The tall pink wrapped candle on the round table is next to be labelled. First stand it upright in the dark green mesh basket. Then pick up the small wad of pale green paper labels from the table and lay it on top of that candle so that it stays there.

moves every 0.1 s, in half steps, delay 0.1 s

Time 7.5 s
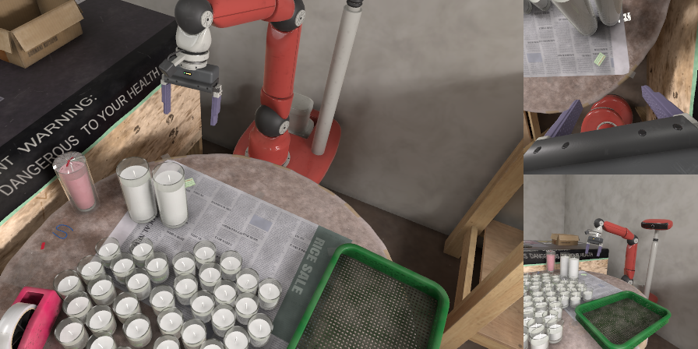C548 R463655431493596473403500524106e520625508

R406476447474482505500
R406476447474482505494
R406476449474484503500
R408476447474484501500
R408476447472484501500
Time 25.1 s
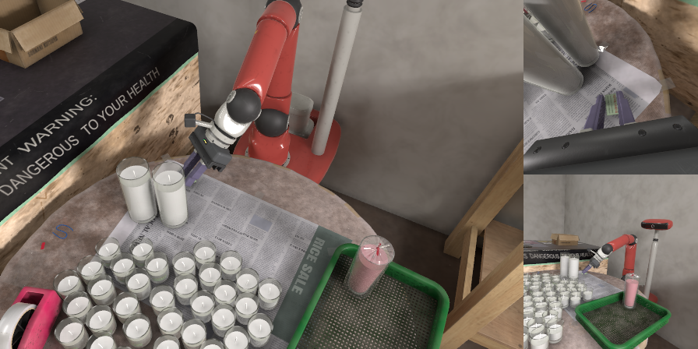C548 R467682410443575468451500587021e522625513

R567446468500482500500
R582448455500476500500
R588452449500472500500
R590456449500472500500
R590458447498470500500
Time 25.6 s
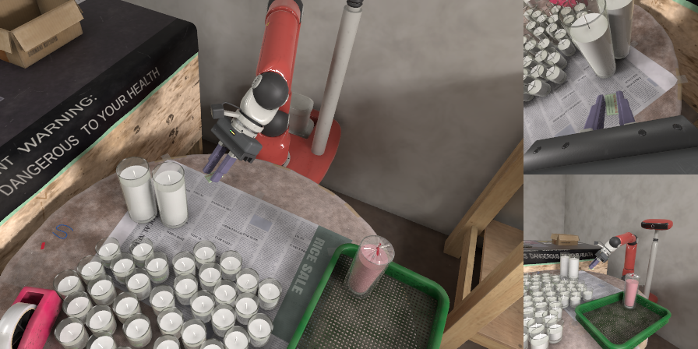C548 R486669399450575457435499576021e523625510

R590458445498470500500
R592460445500470500500
R592460445500470500500
R592460445500472500500
R592458445498472498500
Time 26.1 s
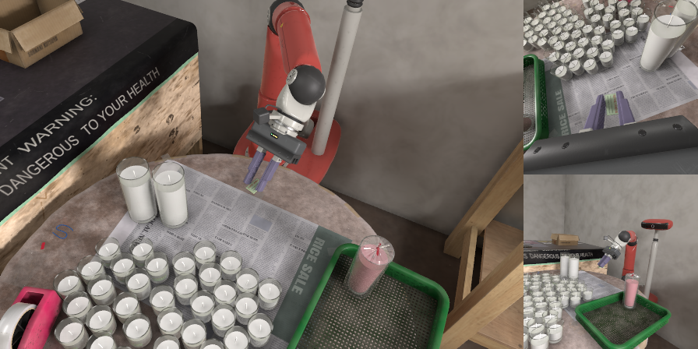C548 R510659384463575446417499556021e524625501

R592460445498470498500
R592460447498470500500
R590462447500470500500
R592462445500470500500
R592462445498470500500
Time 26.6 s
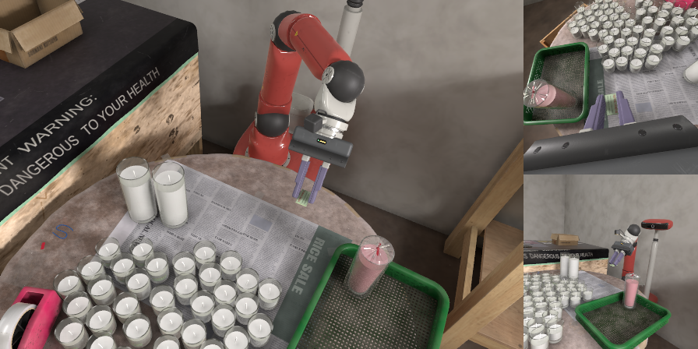C548 R535649369479576438405499532021e527629484

R592464445498470500500
R588470447498472500500
R580478447498476500500
R566490452498480500500
R549502460500484498500
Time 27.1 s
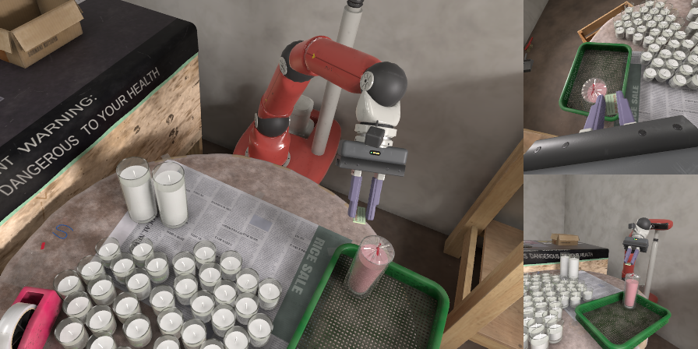C548 R557641354494575434400499508021e535639463

R527510471500490498500
R509514480
R500510492
hold
hold
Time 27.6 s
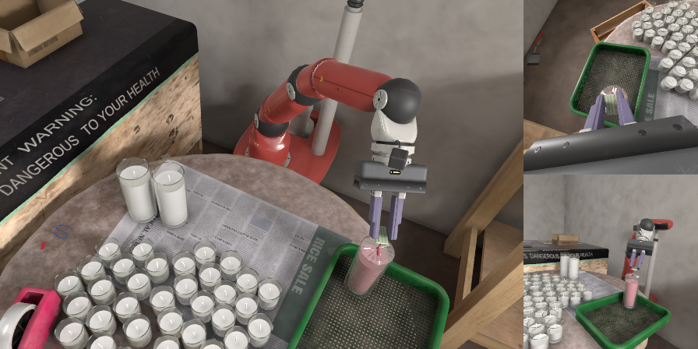C548 R562644347499575434400500502021e537643457

hold
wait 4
R498504494
R496510486
R499516484
R498514490
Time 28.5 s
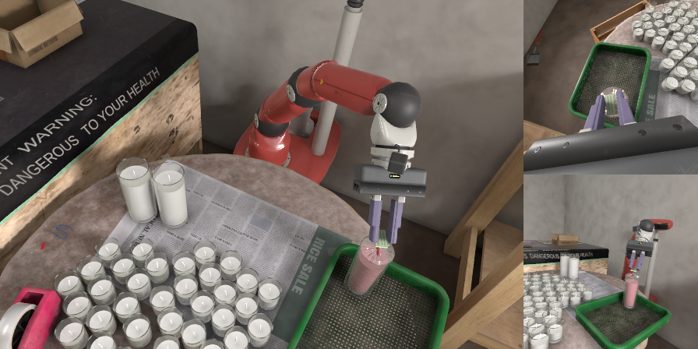C548 R562646345499576435400500502021e537645455

R498510496
R498508500
hold
hold
hold
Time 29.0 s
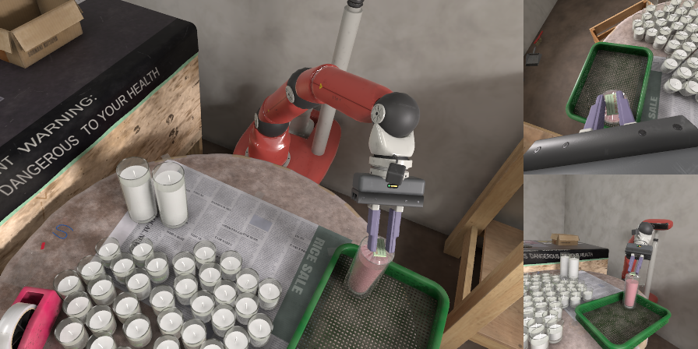C548 R562648344499575434400500502021e536645455

R500502504500500502512
hold
R500500502
hold
R498492508
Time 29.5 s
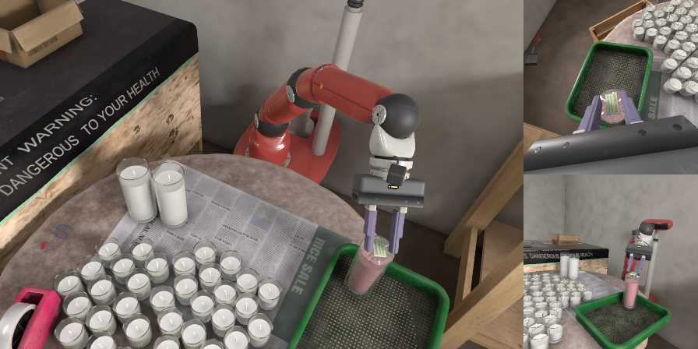C548 R562649344498575434400499502033e537645455

R499482518
R497468534500500498512
R496460548
R494454560500500500522
R494454566
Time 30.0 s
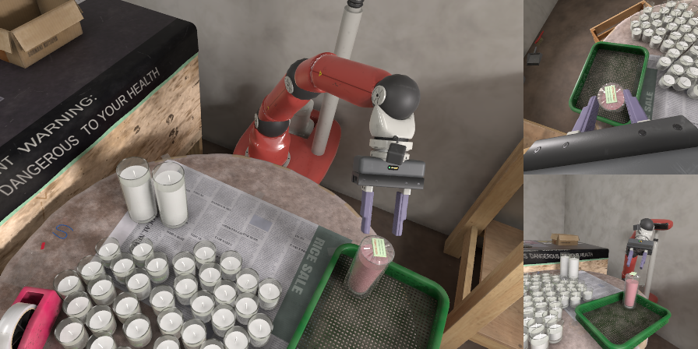C548 R562641353499575434400500502057e535639463

R494458564500500500511
R492466556
R493476544500500500512
R495482534
R497488522
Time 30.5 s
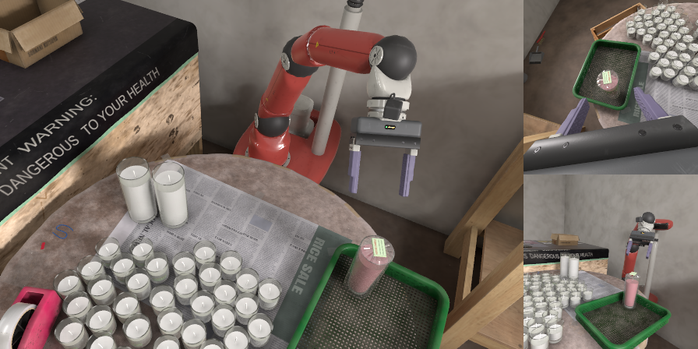C548 R560633365498575434400500502080e532633474

hold
hold
hold
hold
hold
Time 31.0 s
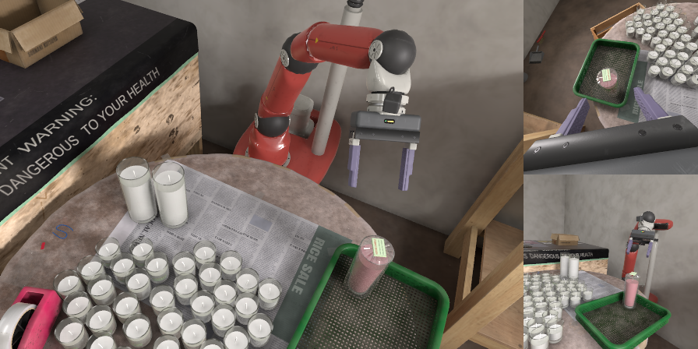C548 R560633366498575434400500502080e532633475

hold
hold
hold
hold
hold
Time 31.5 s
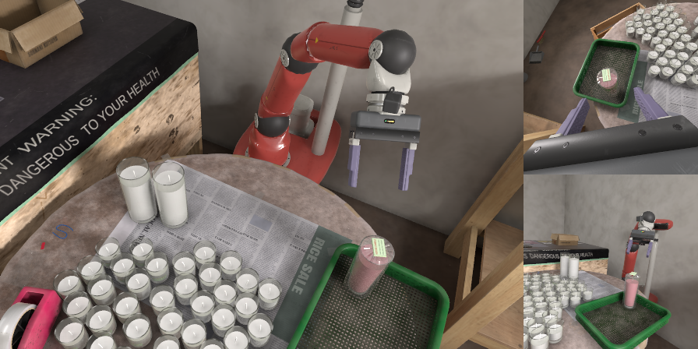C548 R560633366498575434400500502080e532633475

done
